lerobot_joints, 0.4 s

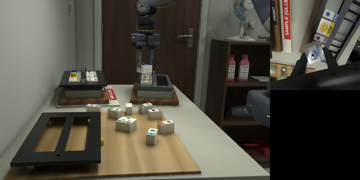R joints 33 45 69 0 66 29, 505 -286 150, 0 0 -100, -88 -48 0, 44. Torso joints 504. Base. Camera 664 823 308, -11 -97 -23, -99 10 2
{"j1.pos": 32.8, "j2.pos": 44.8, "j3.pos": 69.5, "j4.pos": 0.3, "j5.pos": 65.9, "j6.pos": 28.5, "grip.pos": 40, "t1.pos": 503.6, "forward.pos": 0.0, "left.pos": 0.0, "turn_left.pos": 0.0}

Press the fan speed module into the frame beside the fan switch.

{"j1.pos": 43.3, "j2.pos": 52.0, "j3.pos": 57.0, "j4.pos": 0.5, "j5.pos": 71.1, "j6.pos": 47.1, "grip.pos": 31, "t1.pos": 503.6, "forward.pos": -0.1, "left.pos": 0.1, "turn_left.pos": 0.0}
